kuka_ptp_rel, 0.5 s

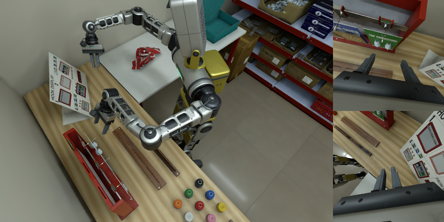R joints 107 58 -100 78 -58 78 -56, 523 -291 325, 14 48 -87, 96 -28 0, 15. L joints 89 18 -89 87 -122 91 92, 563 79 249, 48 21 -85, 40 -92 0, 72. Torso joints 475. Base. Camera 381 631 1147, -16 -51 -84, -96 29 1

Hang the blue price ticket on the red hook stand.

R: PTP_REL {A1 -0.20, A2 0.15, A3 -0.07, A4 0.28, A5 -0.09, A6 -0.32, A7 -0.02}
L: PTP_REL {A1 -8.20, A2 -6.02, A3 -4.68, A4 9.46, A5 -6.11, A6 3.53, A7 16.66}
L: GRIP(69.3)
SET_torso({t1 2.5})
